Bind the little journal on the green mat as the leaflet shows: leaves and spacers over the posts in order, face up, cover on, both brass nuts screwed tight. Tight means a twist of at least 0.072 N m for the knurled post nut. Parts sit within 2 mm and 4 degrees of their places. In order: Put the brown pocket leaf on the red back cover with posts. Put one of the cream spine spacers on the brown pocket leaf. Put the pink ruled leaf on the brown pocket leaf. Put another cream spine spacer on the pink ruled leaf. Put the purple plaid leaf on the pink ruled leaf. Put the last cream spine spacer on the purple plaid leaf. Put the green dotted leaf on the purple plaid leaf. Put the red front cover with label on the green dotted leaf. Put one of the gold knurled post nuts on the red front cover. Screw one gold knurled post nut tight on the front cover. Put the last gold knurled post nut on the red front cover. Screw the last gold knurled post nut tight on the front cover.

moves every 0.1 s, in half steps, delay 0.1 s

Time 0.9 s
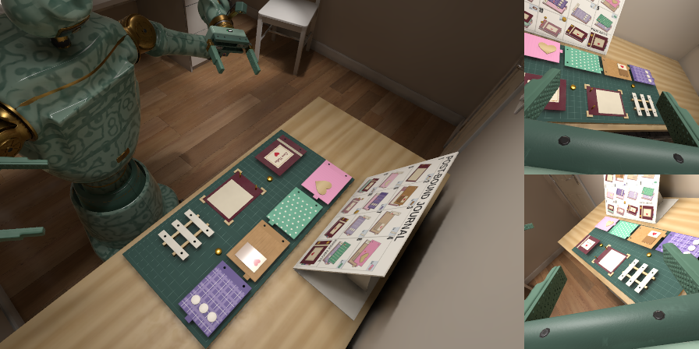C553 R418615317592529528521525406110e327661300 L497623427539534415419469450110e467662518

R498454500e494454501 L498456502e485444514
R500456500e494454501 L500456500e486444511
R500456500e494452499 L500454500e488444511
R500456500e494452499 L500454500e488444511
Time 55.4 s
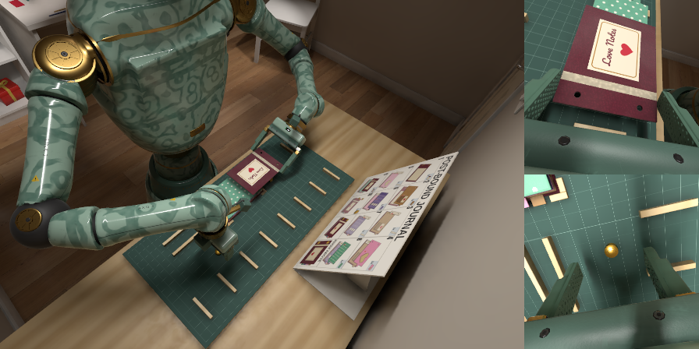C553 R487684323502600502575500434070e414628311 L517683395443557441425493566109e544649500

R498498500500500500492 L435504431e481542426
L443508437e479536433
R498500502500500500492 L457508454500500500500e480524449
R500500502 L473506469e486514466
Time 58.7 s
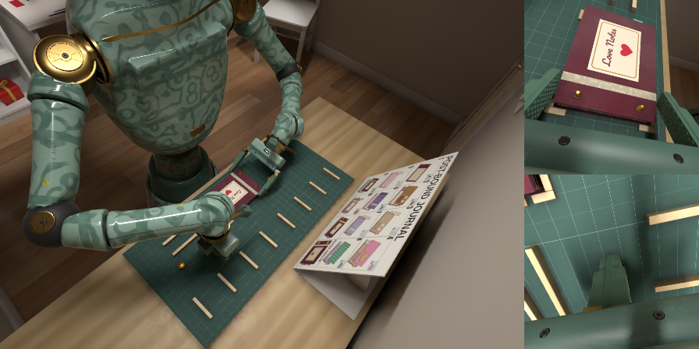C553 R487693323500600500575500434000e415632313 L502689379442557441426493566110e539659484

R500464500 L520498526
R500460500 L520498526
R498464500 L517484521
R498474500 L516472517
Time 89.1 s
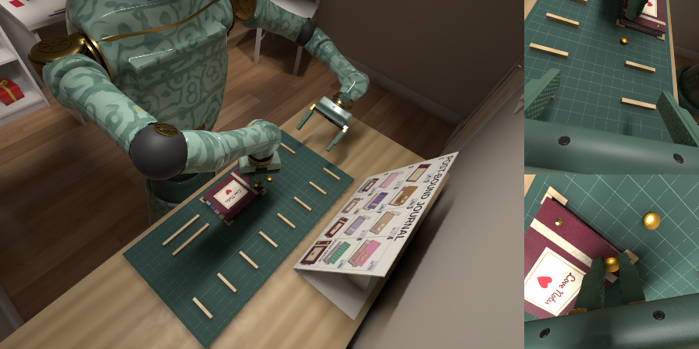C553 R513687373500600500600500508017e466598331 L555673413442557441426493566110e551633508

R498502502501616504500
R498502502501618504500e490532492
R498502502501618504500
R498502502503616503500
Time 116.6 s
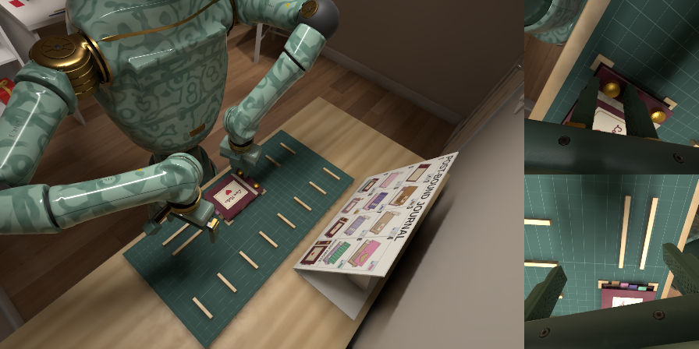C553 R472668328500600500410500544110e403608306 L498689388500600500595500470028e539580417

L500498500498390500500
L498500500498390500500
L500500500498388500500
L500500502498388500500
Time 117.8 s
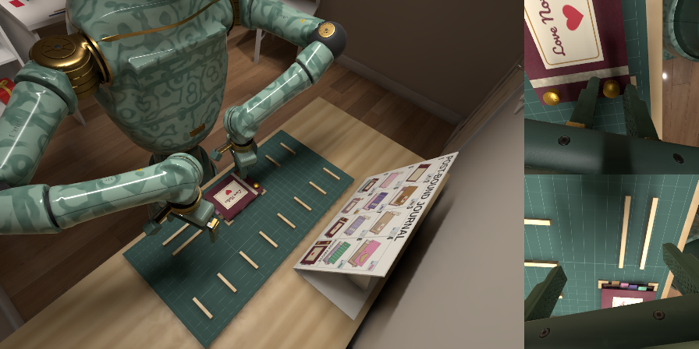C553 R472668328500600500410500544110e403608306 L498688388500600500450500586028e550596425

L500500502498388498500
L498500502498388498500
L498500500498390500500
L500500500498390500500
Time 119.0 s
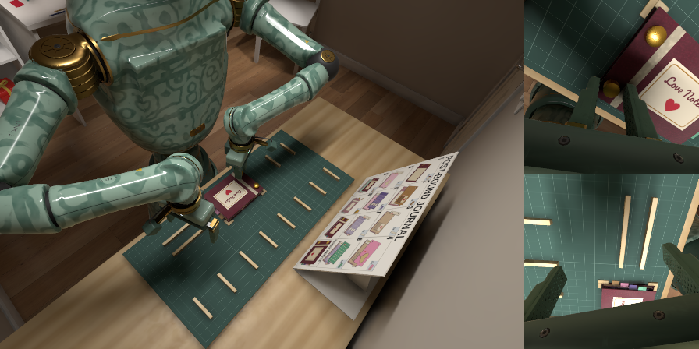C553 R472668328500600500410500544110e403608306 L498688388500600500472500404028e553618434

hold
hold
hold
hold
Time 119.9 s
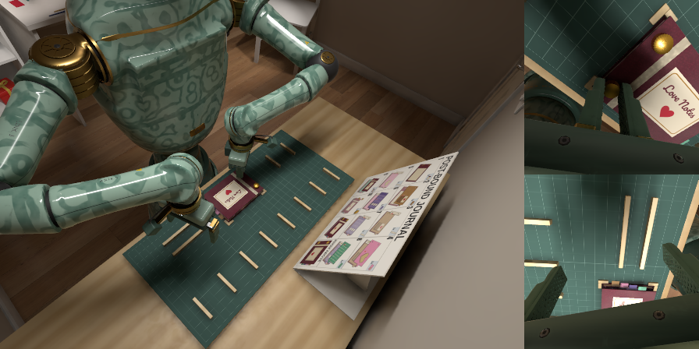C553 R472668328500600500410500544110e403608306 L498688388500600500479500402017e553619434

L498500500502566500500
L500500500502592500500
L500500500502608500500
L500500502502614500500
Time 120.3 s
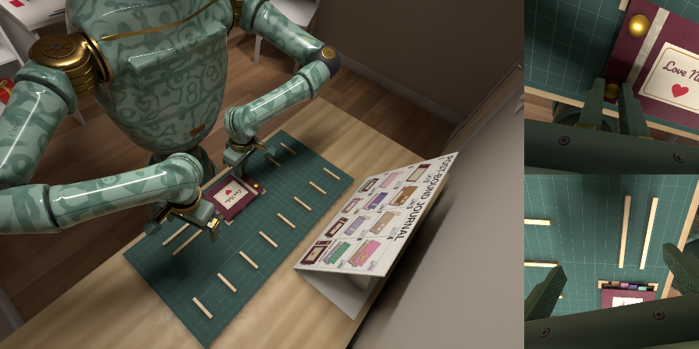C553 R472668328500600500410500544110e403608306 L498688388500600500433500425017e554615433

L500500502502616498500
L500500502502616498500
L500500500502616500500
L500500500502616500500
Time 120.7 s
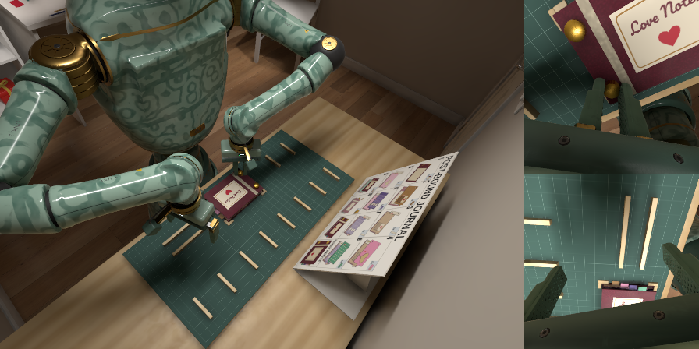C553 R472669328500600500410500544110e403608306 L498688388500600500400500501017e553606429

L500500500502616500500
L500500500502616498500
L500500500502618498500
L502500500502616500500
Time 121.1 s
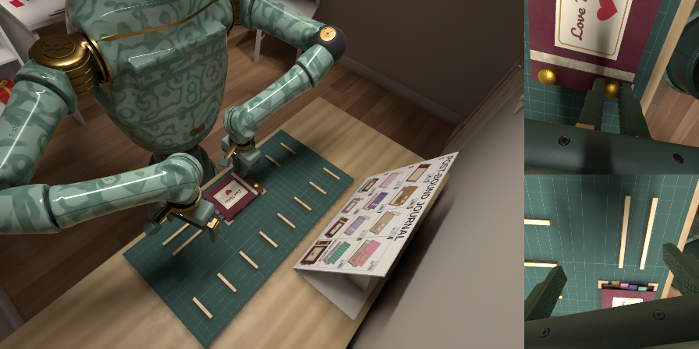C553 R472669328500600500410500544110e403608306 L498688388500600500434500575017e551599426

L502500500502616500500
L502500500502616500500
L500500500502616500500
L500500500502616500500
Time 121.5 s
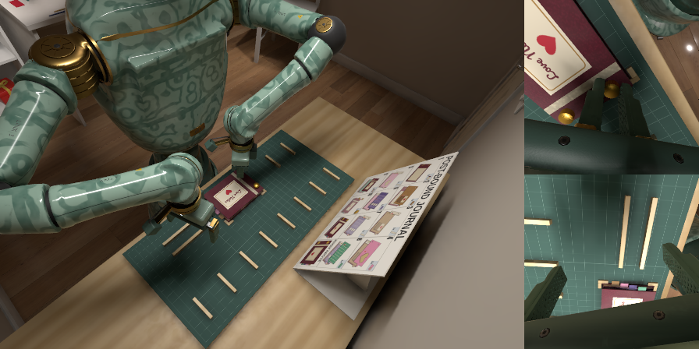C553 R472668328500600500410500544110e403608306 L498688388500600500513500599017e548591423

L500500500502616498500
L500500498502604498500
L500500498502584498500
L500500498500550500500
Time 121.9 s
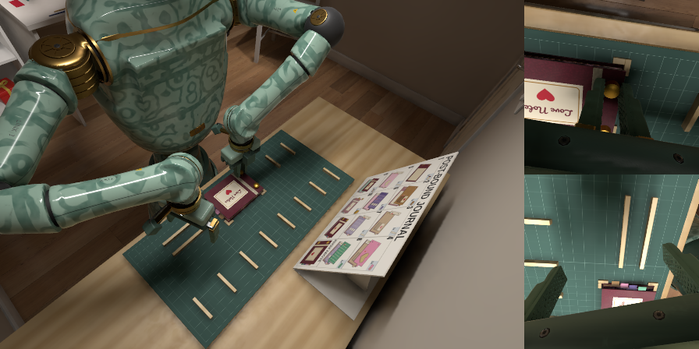C553 R472668328500600500410500544110e403608306 L498688389500600500579500562018e544586420

L500500498500520500500
hold
hold
L500500500500522500500
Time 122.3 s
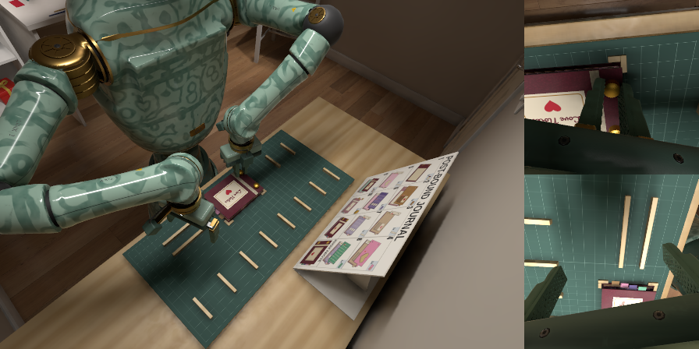C553 R472668328500600500410500544110e403608306 L498688388500600500587500549017e543584419

L500500500500544500500
L498500500500552500500
L498500500502550500500
L498500500502532500500
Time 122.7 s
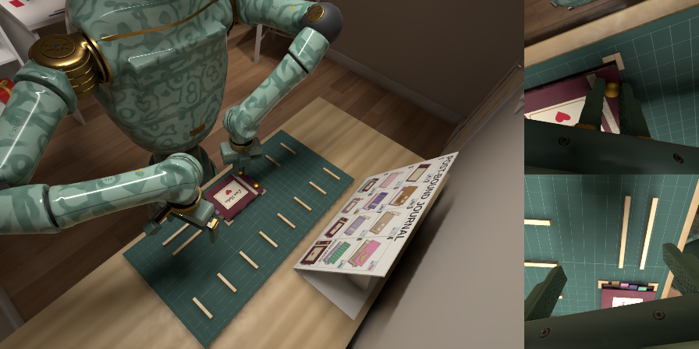C553 R472668328500600500410500544110e403608306 L498688388500600500598500522017e542583419

L500500500500514500500
hold
hold
L500500500500500500511
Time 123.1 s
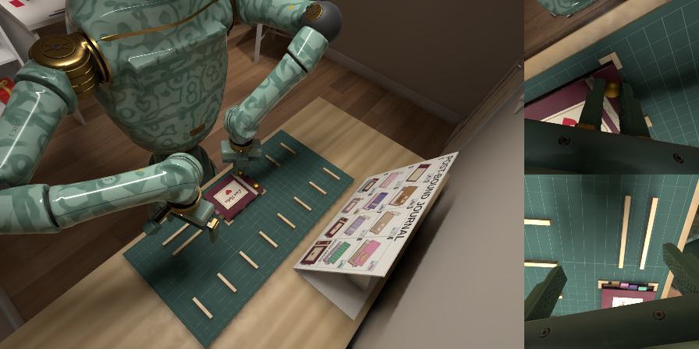C553 R472668328500600500410500544110e403608306 L498688388500600500599500512017e541582418

hold
hold
hold
L498496502
L498486502
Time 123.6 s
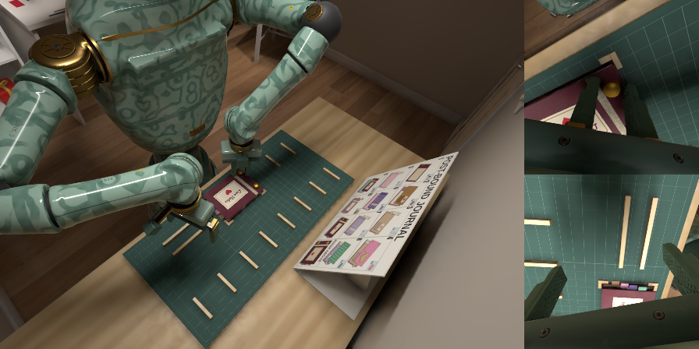C553 R472668328500600500410500544110e403608306 L498689388500600500599500512028e541582418

L502472502500500500540
L515460505500500500540
L535454511500500500540
L559456517500500500540
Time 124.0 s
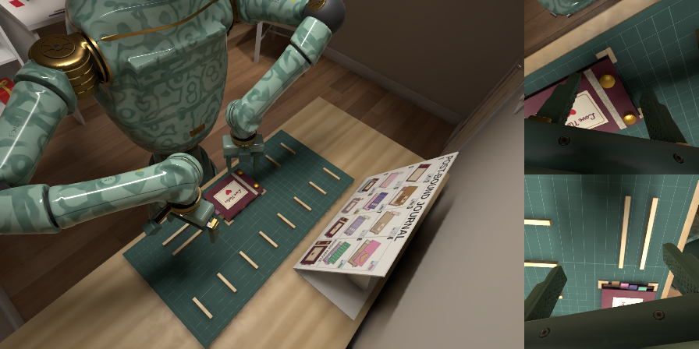C553 R472669328500600500410500544110e403608306 L500682389500600500599500512082e542578421

L575458522500500500514
L581460523
L581460523
L577464522
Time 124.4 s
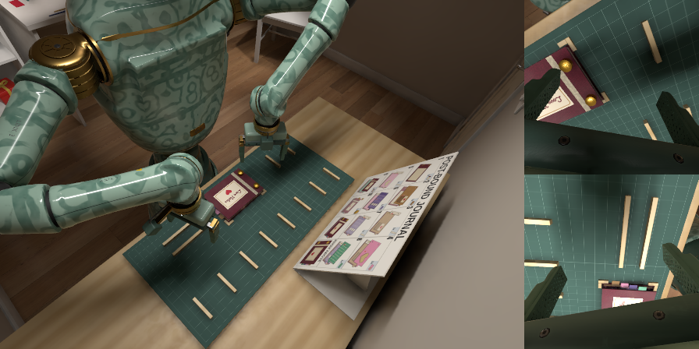C553 R472669328500600500410500544110e403608306 L516674393500600500599500512110e550570434

L568468518
L550476513e521498549
L533484509e516504533
L515492505e508502517
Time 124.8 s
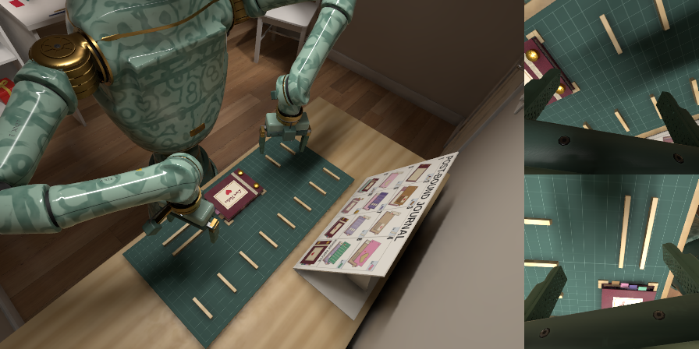C553 R472669328500600500410500544110e403608306 L529668396500600500599500512110e555567447

hold
hold
hold
hold
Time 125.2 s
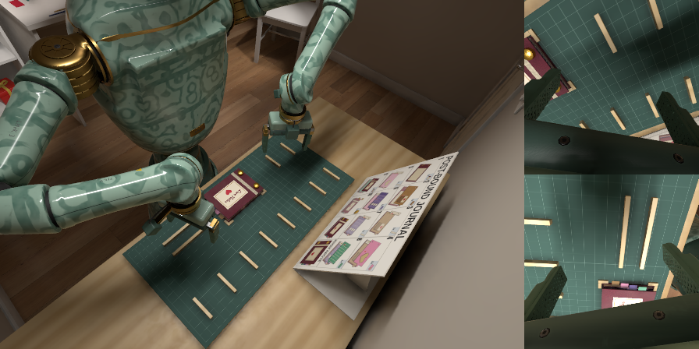C553 R472668328500600500410500544110e403608306 L531667396500600500599500512110e556568449

hold
hold
hold
hold
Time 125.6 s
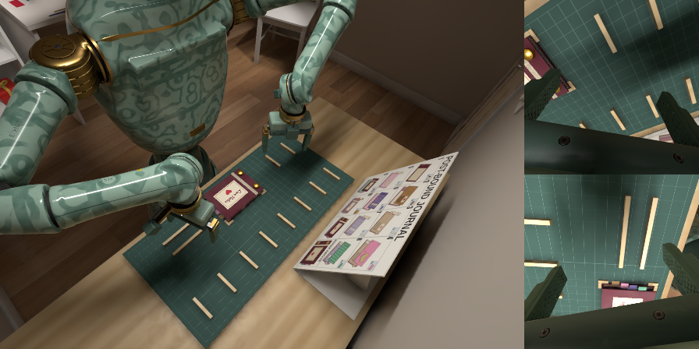C553 R472668328500600500410500544110e403608306 L531667396500600500599500512110e556568449

hold
hold
hold
hold
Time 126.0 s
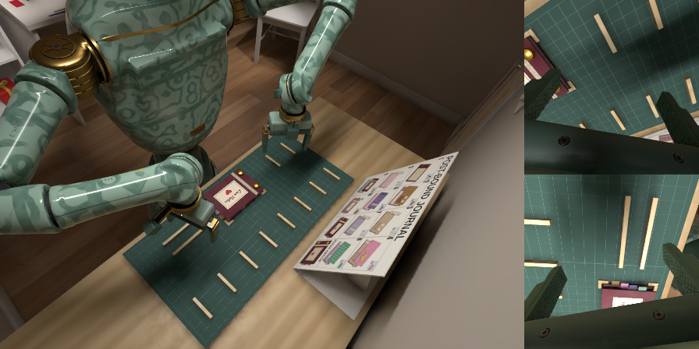C553 R472668328500600500410500544110e403608306 L531667396500600500599500512110e556568449

done
